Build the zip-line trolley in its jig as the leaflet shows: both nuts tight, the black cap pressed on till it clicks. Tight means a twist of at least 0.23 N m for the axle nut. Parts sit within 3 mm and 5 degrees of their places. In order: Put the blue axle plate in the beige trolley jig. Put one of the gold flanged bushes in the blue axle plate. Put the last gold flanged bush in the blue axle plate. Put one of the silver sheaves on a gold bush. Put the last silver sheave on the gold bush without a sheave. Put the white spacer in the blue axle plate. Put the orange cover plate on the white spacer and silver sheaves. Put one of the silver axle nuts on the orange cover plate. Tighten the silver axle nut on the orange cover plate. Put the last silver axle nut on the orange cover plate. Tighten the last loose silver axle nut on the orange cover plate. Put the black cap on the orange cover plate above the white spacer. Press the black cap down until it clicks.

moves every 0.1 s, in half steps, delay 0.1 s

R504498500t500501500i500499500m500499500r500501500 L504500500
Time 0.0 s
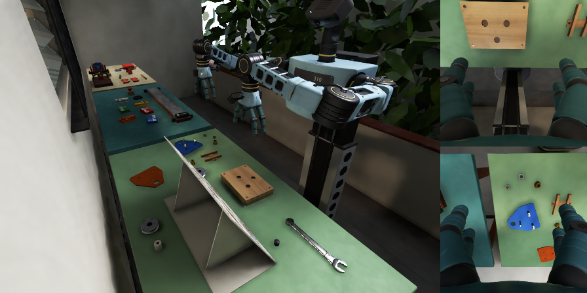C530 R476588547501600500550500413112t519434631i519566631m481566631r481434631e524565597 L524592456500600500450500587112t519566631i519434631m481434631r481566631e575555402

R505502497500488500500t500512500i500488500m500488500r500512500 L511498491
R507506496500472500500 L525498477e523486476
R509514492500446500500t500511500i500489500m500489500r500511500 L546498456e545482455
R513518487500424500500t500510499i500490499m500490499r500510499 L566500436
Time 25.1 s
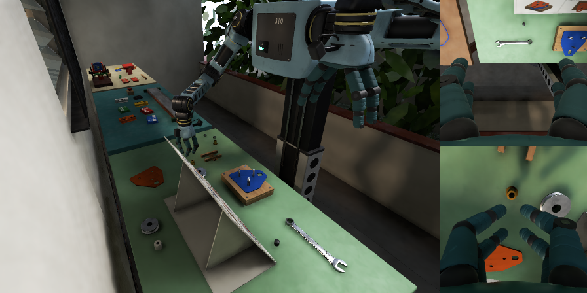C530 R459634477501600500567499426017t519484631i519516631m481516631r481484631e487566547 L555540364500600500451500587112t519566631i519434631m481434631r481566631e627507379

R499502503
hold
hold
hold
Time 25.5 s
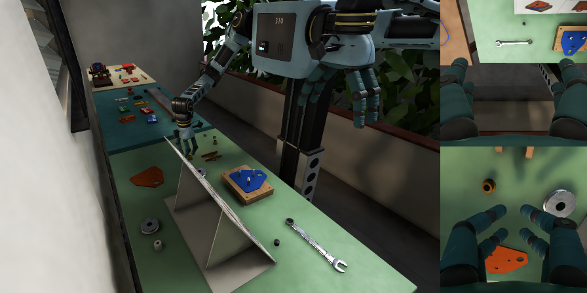C530 R459634477500600500564500423017t519484631i519516631m481516631r481484631e487566547 L555540364500600500451500587112t519566631i519434631m481434631r481566631e627507379

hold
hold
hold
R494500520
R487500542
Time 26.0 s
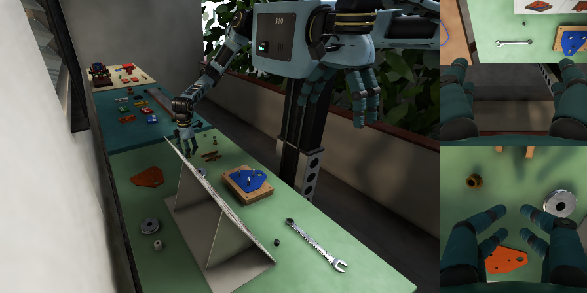C530 R459634477500600500564500424017t519484631i519516631m481516631r481484631e487566547 L555540364500600500451500587112t519566631i519434631m481434631r481566631e627507379

R478500566
R474500578
R477500575
R482500561
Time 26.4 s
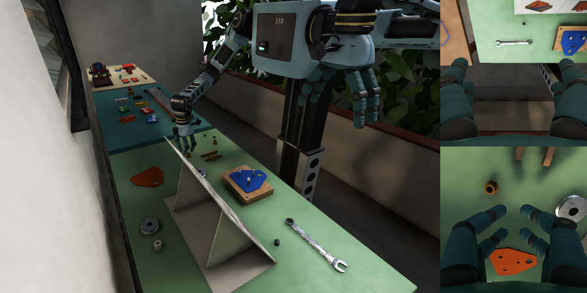C530 R456634485500600500564500424017t519484631i519516631m481516631r481484631e487564554 L555540364500600500451500587112t519566631i519434631m481434631r481566631e627507379

R488500536
R495500518
R500500507500500500500
hold
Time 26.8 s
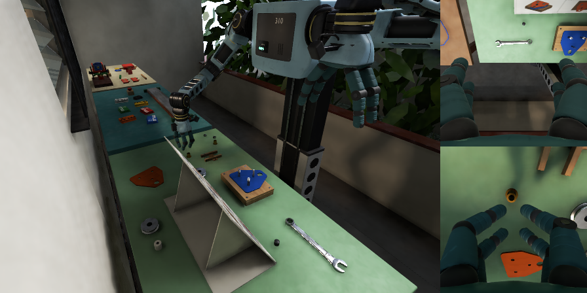C530 R453634493500600500565500424017t519484631i519516631m481516631r481484631e487562559 L555540364500600500451500587112t519566631i519434631m481434631r481566631e627507379

hold
hold
R499516503t500496500i500504500m500505500r500495500
R499532503
R499546503m500504500
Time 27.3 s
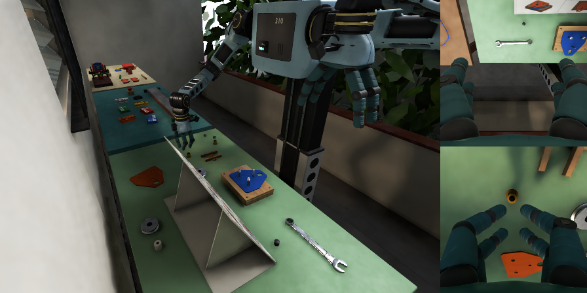C530 R453635493500600500565500424018t519483631i519517631m481517631r481483631e487562560 L555540364500600500451500587112t519566631i519434631m481434631r481566631e627507379

R499550503
R499546503
R501540502
R501532502
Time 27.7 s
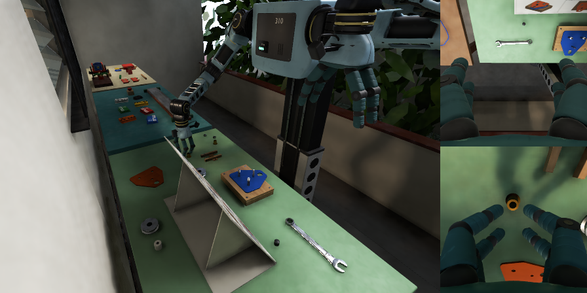C530 R453643493501600500564500424024t519480631i519520631m481520631r481479631e488564557 L555540364500600500451500587112t519566631i519434631m481434631r481566631e627507379

R501524502
R501514502
hold
R501502502
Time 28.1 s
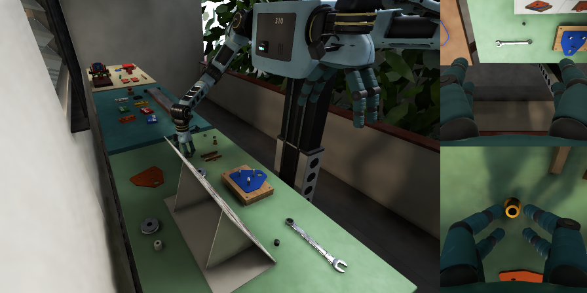C530 R453648493500600500565500424025t519480631i519520631m481520631r481479631e489565555 L555540364500600500451500587112t519566631i519434631m481434631r481566631e627507379

hold
hold
Rt500505500i500495500m500495500r500505500
hold
Rt500505500i500495500m500495500r500505500
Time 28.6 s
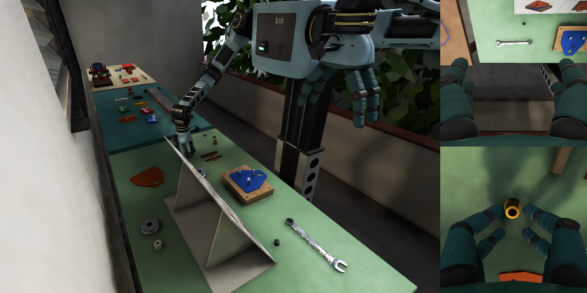C530 R453648493500600500565500424021t519482631i519518631m481519631r481481631e489565555 L555540364500600500451500587112t519566631i519434631m481434631r481566631e627507379

Rt500505500i500495500m500495500r500505500
Rt500505500i500495500m500495500r500505500
Rt500500499i500499500m500495500r500505500
Rt500499499m500495500r500505500
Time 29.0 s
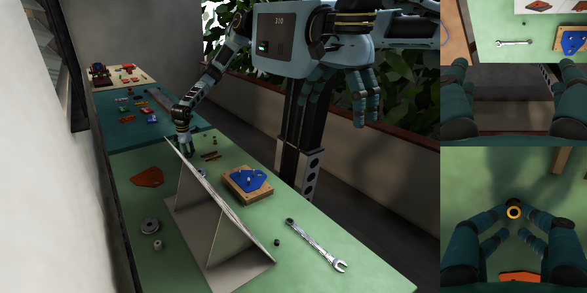C530 R453648493500600500565500424013t519486632i519515632m481513631r481487631e489565555 L555540364500600500451500587112t519566631i519434631m481434631r481566631e627507379

Ri500500499m500495500r500505500
Rm500495500r500505500
Rm500495500r500505500
Rt500501500i500496499m500498499r500502499
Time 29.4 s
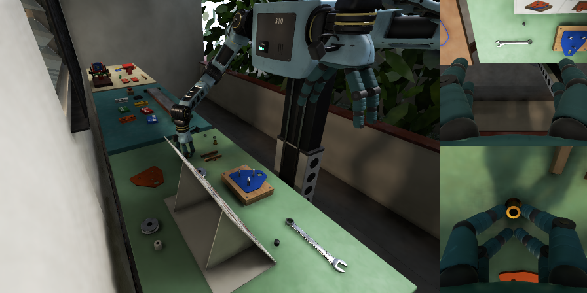C530 R453648493500600500565500424015t519484631i519516631m481508631r481492631e489565555 L555540364500600500451500587112t519566631i519434631m481434631r481566631e627507379

Rt500505499i500491497m500494497r500506497
R501494502t500508497i500486495m500489494r500511494
R501486502t500509497i500486495m500488494r500512494
R501472502
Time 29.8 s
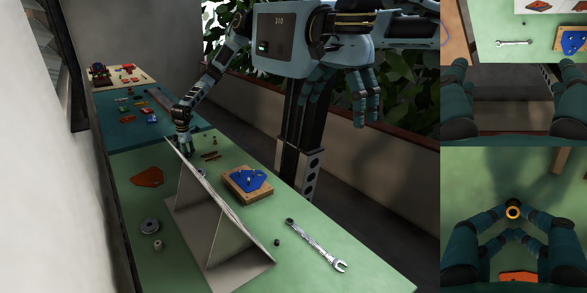C530 R453648493500600500565500424011t519486631i519513631m481506630r481494630e489565555 L555540364500600500451500587112t519566631i519434631m481434631r481566631e627507379

R503456501
R513442491500492500500
R531430475500482500500
R555426453500472500500
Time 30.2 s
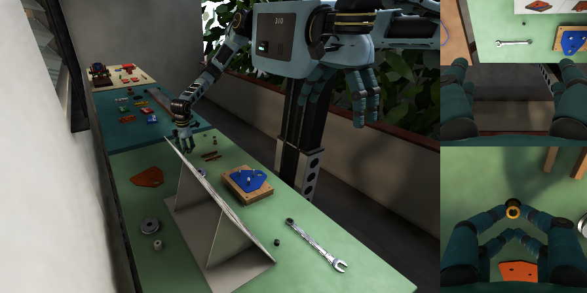C530 R454640492500600500566500425011t519486631i519513631m481506630r481494630e488564557 L555540364500600500451500587112t519566631i519434631m481434631r481566631e627507379

R579430428500464500500
R599438410500458500500
R610448401502454499500
R614456396502454499500
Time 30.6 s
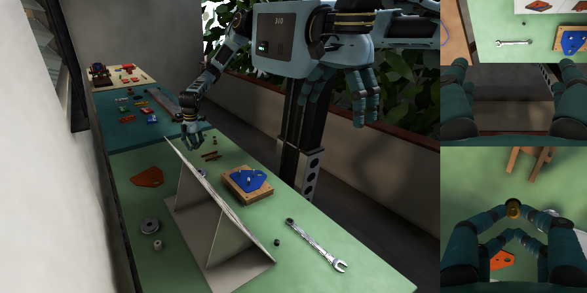C530 R467629480499600500580500441011t519486631i519513631m481506630r481494630e487564555 L555540364500600500451500587112t519566631i519434631m481434631r481566631e627507379

R615464395499454498500
R617472394499454498500e498508401
R618480395499454498500e488494393
R618488395500454500500e495490385
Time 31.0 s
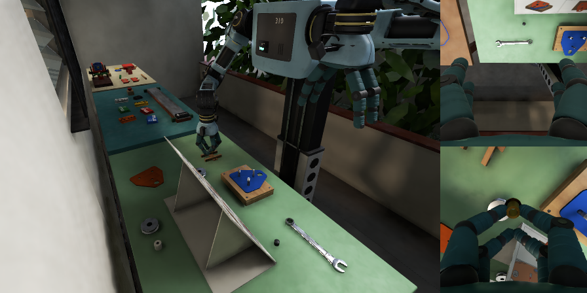C530 R486623461500600500593500464011t519486631i519513631m481506630r481494630e488567540 L555540364500600500451500587112t519566631i519434631m481434631r481566631e627507379

R618498395500454500500e508488379
R615504395499454498500e520484375
R615510398499456498500e537482376
R606514406499460498500
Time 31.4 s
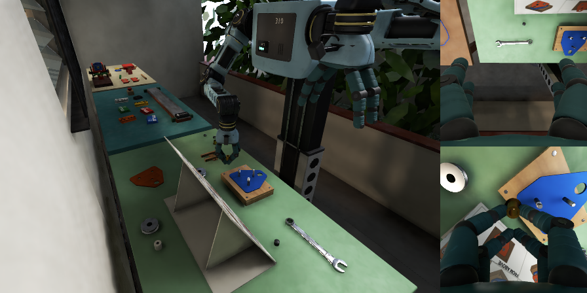C530 R506623442500600501600500491011t519486631i519513631m481506630r481494630e488566520 L555540364500600500451500587112t519566631i519434631m481434631r481566631e627507379

R595516418497464499500
R575518435497470499500
R555520453497478499500
R535518470497486499500
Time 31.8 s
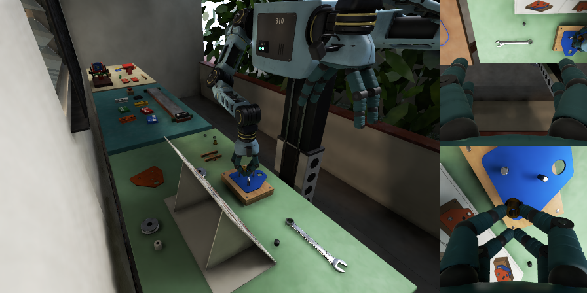C530 R521626428500600501599500511011t519486631i519513631m481506630r481494630e497563502 L555540364500600500451500587112t519566631i519434631m481434631r481566631e627507379

R517510486497492499500
hold
hold
hold
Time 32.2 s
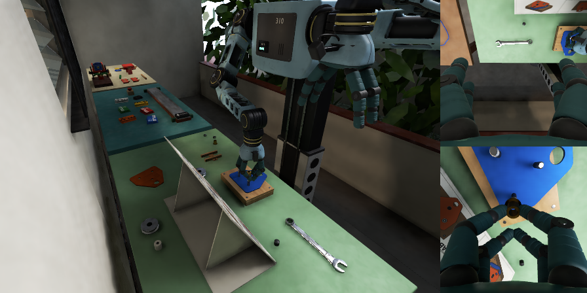C530 R524628425500600500599500516011t519486631i519513631m481506630r481494630e501562497 L555540364500600500451500587112t519566631i519434631m481434631r481566631e626507379

hold
hold
R501500502e489486490
Re475472483
Re465460475
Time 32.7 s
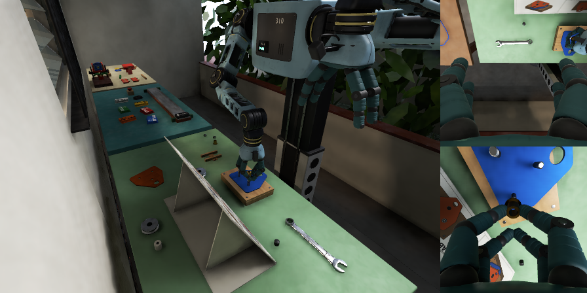C530 R524628425500600500599500516011t519486631i519513631m481506630r481494630e500561497 L555540364500600500451500587112t519566631i519434631m481434631r481566631e627507379

R500502504e469462477
R502504506e479472482
R503508508e491484489
R502510506
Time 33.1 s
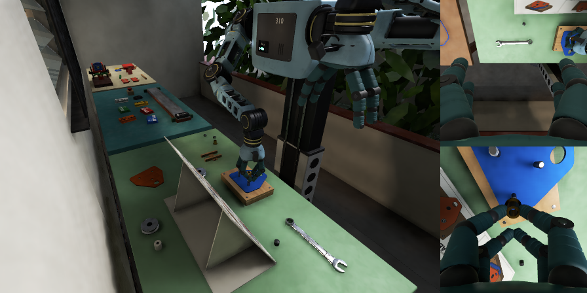C530 R524629425500600500599500516011t519486631i519513631m481506630r481494630e495555494 L555540364500600500451500587112t519566631i519434631m481434631r481566631e627507379

R500512504
R499512503
R499514503
R502514503
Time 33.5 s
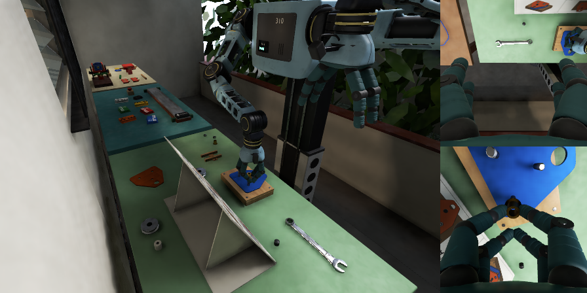C530 R524631426500600500599500516011t519486631i519513631m481506630r481494630e495555494 L555540364500600500451500587112t519566631i519434631m481434631r481566631e627507379

R502512503
R502512503
R502510503
R501510502
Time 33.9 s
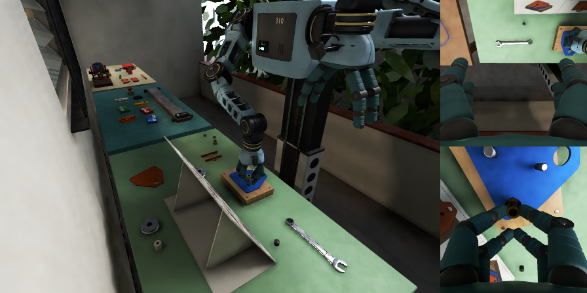C530 R524633426500600500599500516011t519486631i519513631m481506630r481494630e496556493 L555540364500600500451500587112t519566631i519434631m481434631r481566631e627507379

R499510503
R499510503
R500512504
R500512504
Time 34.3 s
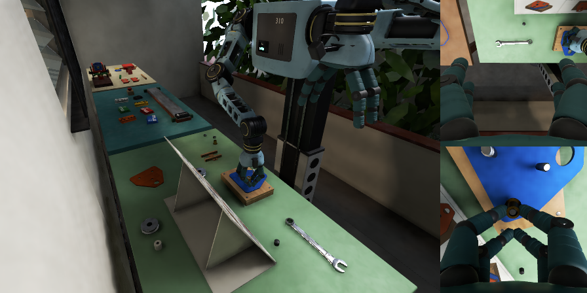C530 R524635426500600500599500516011t519486631i519513631m481506630r481494630e497556493 L555540364500600500451500587112t519566631i519434631m481434631r481566631e627507379

R499512503
R501512502
R502512503
R502512503
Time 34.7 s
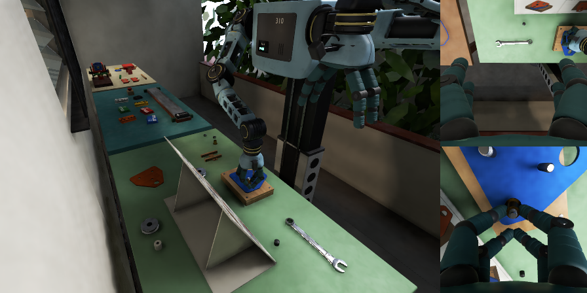C530 R524638426500600500599500516011t519486631i519513631m481506630r481494630e498557493 L555540364500600500451500587112t519566631i519434631m481434631r481566631e627507379

R502510503
R501506502e503494493
hold
hold
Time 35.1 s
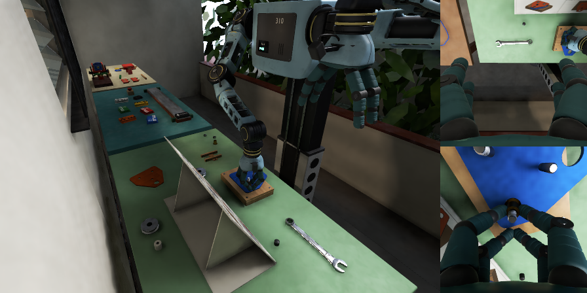C530 R524640426500600500599500516011t519486631i519513631m481506630r481494630e499557493 L555540364500600500451500587112t519566631i519434631m481434631r481566631e627507379

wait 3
R500500504
hold
hold
Rt500507498i500490496m500491496r500509496
Rt500502499i500496498m500497498r500503498
Rt500499500i500501500m500501500r500499500
Rt500497500i500503500m500503500r500497500
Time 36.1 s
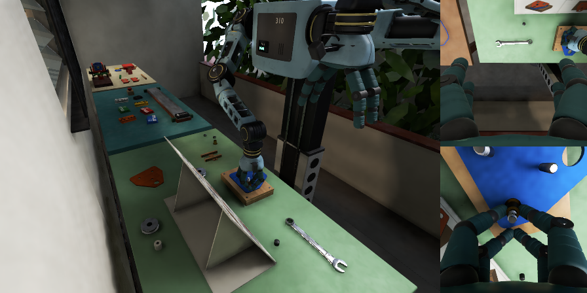C530 R524640426500600500599500516013t519485631i519514631m481507630r481493630e498556492 L555540364500600500451500587112t519566631i519434631m481434631r481566631e627507379

Rt500495500i500505500m500505500r500495500
Rt500492500i500508500m500512500r500488500
Rt500495500i500505500
R499498503t500499500m500509501r500491501
hold
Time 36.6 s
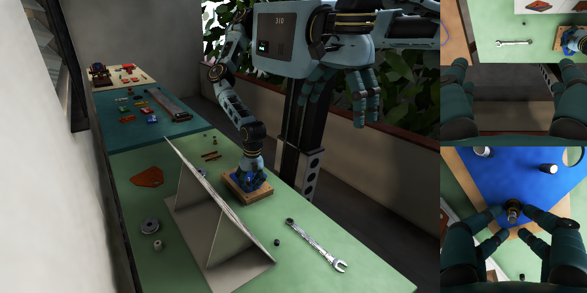C530 R524640426500600500599500516026t519478631i519520631m481516631r481484630e498556492 L555540364500600500451500587112t519566631i519434631m481434631r481566631e627507379

hold
hold
R500484504m500501500
R500468504
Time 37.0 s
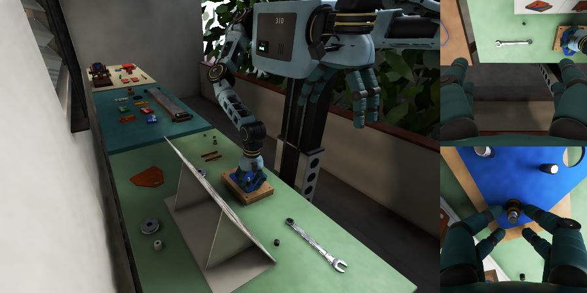C530 R524640426500600500599500516025t519479631i519521631m481520631r481480631e498556493 L555540364500600500451500587112t519566631i519434631m481434631r481566631e627507379

R500440507500498500500
R495418515500494500500
R485416547500474500500
R473430584500454500500
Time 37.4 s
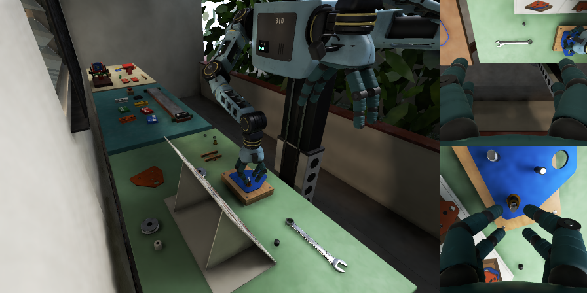C530 R524629427500600499598500519025t519479631i519521631m481520631r481480631e493554494 L555540364500600500451500587112t519566631i519434631m481434631r481566631e627507379

R463454616502438499500
R458474634503430501500
R456488642503426501500
R457496644503426501500
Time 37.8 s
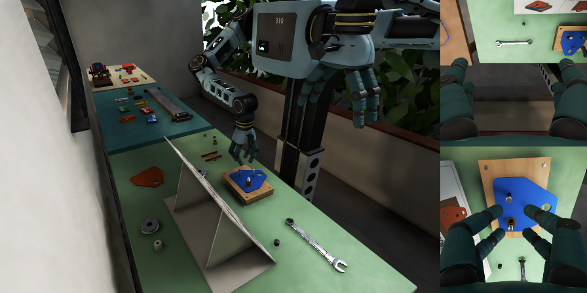C530 R518622445500600498586501551025t519479631i519521631m481520631r481480631e478550506 L555540364500600500451500587112t519566631i519434631m481434631r481566631e627507379

R457502644504426500500
R457506644504426500500
R456510642503426501500
R456516642503426501500e463446609
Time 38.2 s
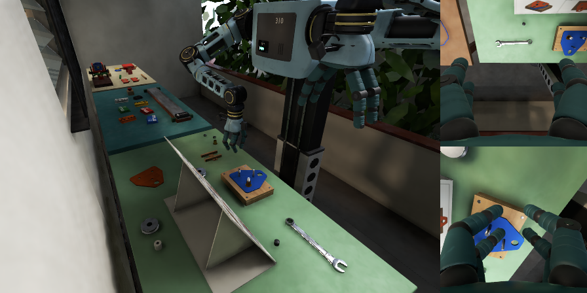C530 R510622469500600499556501583025t519479631i519521631m481520631r481480631e467544525 L555540364500600500451500587112t519566631i519434631m481434631r481566631e627507379

R456520642502426499500e476444606
R456524642503426501500
R457528640502426499500e505458625
R458530639502428499500e526472640
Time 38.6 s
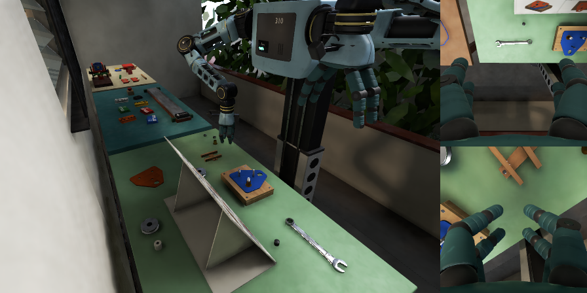C530 R503626493500600499516501599025t519479631i519521631m481520631r481480631e462535544 L555540364500600500451500587112t519566631i519434631m481434631r481566631e627507379

R460532637502428499500e548480648
R461532635501430502500e560478642
R464530621501436502500e565478623
R468526606501444502500e560476597
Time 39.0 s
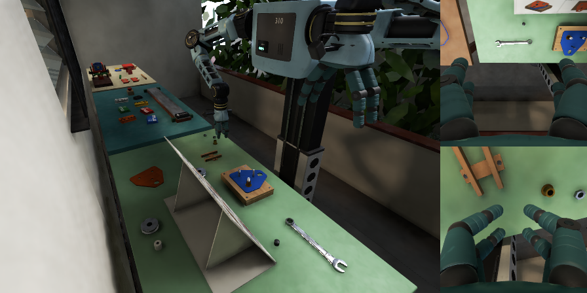C530 R496631515501600500475501597025t519479631i519521631m481520631r481480631e469530568 L555540364500600500451500587112t519566631i519434631m481434631r481566631e627507379

R475520583501456502500e548478571
R480514561501468502500e538486547
R489508535501480502500
R495504518
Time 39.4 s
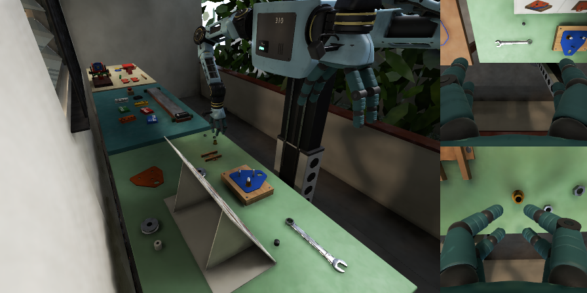C530 R492634529501600500452500588025t519479631i519521631m481520631r481480631e478527582 L555540364500600500451500587112t519566631i519434631m481434631r481566631e627507379

hold
hold
hold
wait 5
R504522502
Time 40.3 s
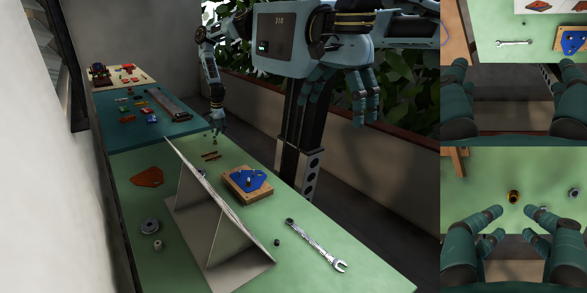C530 R492635530500600501449500586025t519479631i519521631m481520631r481480631e479526583 L555540364500600500451500587112t519566631i519434631m481434631r481566631e627507379

R505544504498500501500
R505558504
R504560502
R503550501
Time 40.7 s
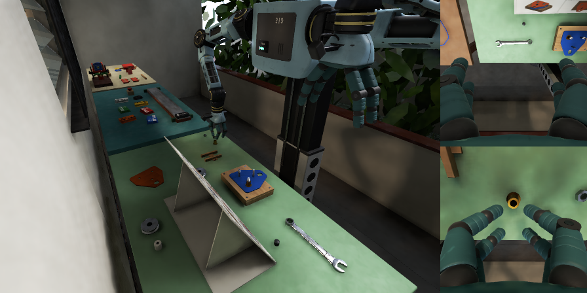C530 R492641531500600500450500586025t519479631i519521631m481520631r481480631e478530581 L555540364500600500451500587112t519566631i519434631m481434631r481566631e627507379

R503540501
hold
R502510503
hold
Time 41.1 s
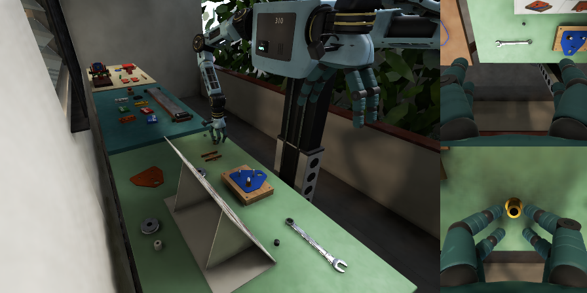C530 R492648531500600500450500586025t519479631i519521631m481520631r481480631e477535577 L555540364500600500451500587112t519566631i519434631m481434631r481566631e627507379

hold
R501500502
hold
Rt500504500i500495500m500494500r500506500
hold
Rt500504500i500495500
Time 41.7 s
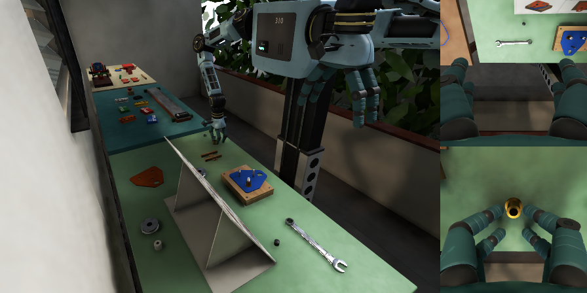C530 R492648531500600500449500586022t519481631i519519631m481518631r481482631e477535577 L555540364500600500451500587112t519566631i519434631m481434631r481566631e627507379

Rt500504500i500495500m500494500r500506500
Rt500504500i500495500m500494500r500506500
Rt500504500i500495500m500494500r500506500
Rt500499500i500500499m500494500r500506500
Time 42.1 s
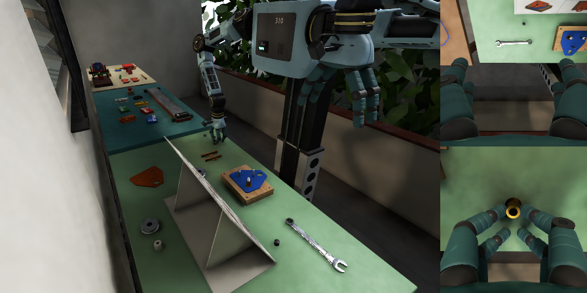C530 R492648531500600500449500586013t519485631i519514632m481512631r481489631e477535577 L555540364500600500451500587112t519566631i519434631m481434631r481566631e627507379

Rm500494500r500506500
Rt500502499i500497499m500498499r500502499
Rt500506498i500491497m500495497r500505497
Rt500509497i500486495m500490494r500510494
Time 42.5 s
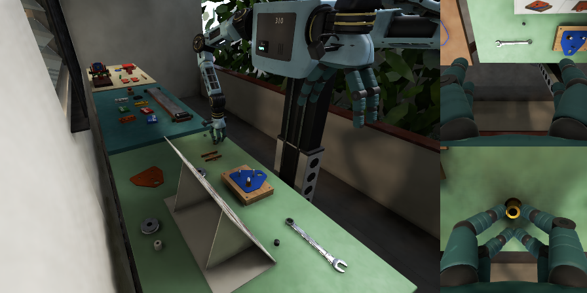C530 R492648531500600500449500586014t519485631i519514631m481507631r481493631e477535577 L555540364500600500451500587112t519566631i519434631m481434631r481566631e627507379

Rt500510497i500485494m500488494r500512494
hold
Rm500490495r500510495
R501494502
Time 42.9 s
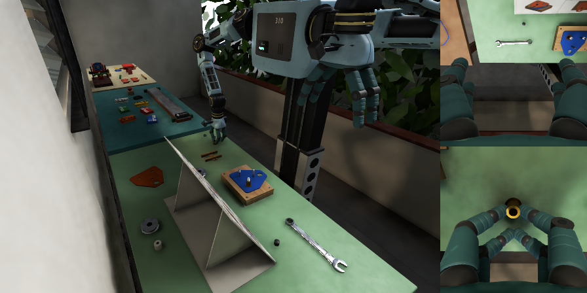C530 R492648531500600500449500586011t519486631i519513631m481506630r481494630e477535577 L555540364500600500451500587112t519566631i519434631m481434631r481566631e627507379

R501484502
R502470499
R502454496500498500500
R507438481499488498500
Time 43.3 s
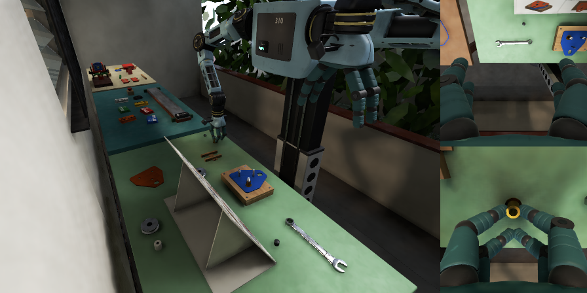C530 R492645530500600500449500586011t519486631i519513631m481506630r481494630e477533578 L555540364500600500451500587112t519566631i519434631m481434631r481566631e627507379

R515426460500472500500
R522422427500454500500
R529428398500442500500
R536438375500434500500
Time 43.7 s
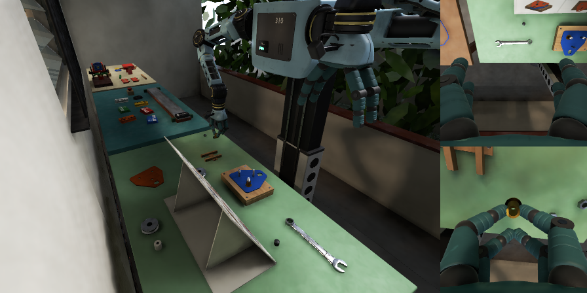C530 R495633522500600500435500576011t519486631i519513631m481506630r481494630e477530580 L555540364500600500451500587112t519566631i519434631m481434631r481566631e627507379

R540448363500432500500
R541456357500432500500
R542466354500432500500
R543476353500432500500
